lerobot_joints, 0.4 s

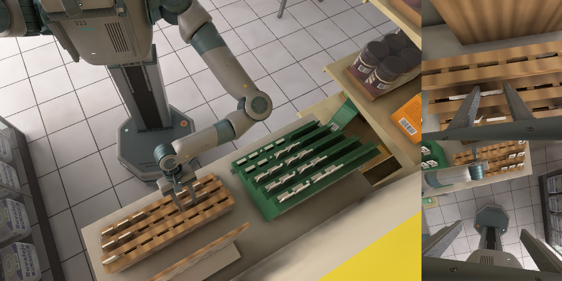R joints 134 10 -80 101 -44 96 -82, 358 53 643, 0 0 -100, 0 -100 0, 128. L joints 61 36 -82 109 39 -90 93, 635 193 115, 41 15 -90, 35 -94 0, 51. Torso joints 828. Base. Camera 867 236 1150, -42 7 -90, 14 99 1
{"right_j1.pos": 133.5, "right_j2.pos": 9.7, "right_j3.pos": -79.7, "right_j4.pos": 100.9, "right_j5.pos": -44.3, "right_j6.pos": 96.4, "right_j7.pos": -82.1, "right_grip.pos": 100, "left_j1.pos": 61.2, "left_j2.pos": 35.7, "left_j3.pos": -82.0, "left_j4.pos": 109.1, "left_j5.pos": 39.1, "left_j6.pos": -90.0, "left_j7.pos": 92.6, "left_grip.pos": 40, "t1.pos": 828.3, "forward.pos": 0.0, "left.pos": 0.0, "turn_left.pos": 0.0}

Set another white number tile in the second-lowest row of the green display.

{"right_j1.pos": 133.5, "right_j2.pos": 9.7, "right_j3.pos": -79.8, "right_j4.pos": 100.9, "right_j5.pos": -44.3, "right_j6.pos": 96.4, "right_j7.pos": -82.1, "right_grip.pos": 100, "left_j1.pos": 61.7, "left_j2.pos": 35.9, "left_j3.pos": -81.6, "left_j4.pos": 109.6, "left_j5.pos": 39.9, "left_j6.pos": -90.6, "left_j7.pos": 92.5, "left_grip.pos": 26, "t1.pos": 828.3, "forward.pos": 0.0, "left.pos": -0.1, "turn_left.pos": 0.0}
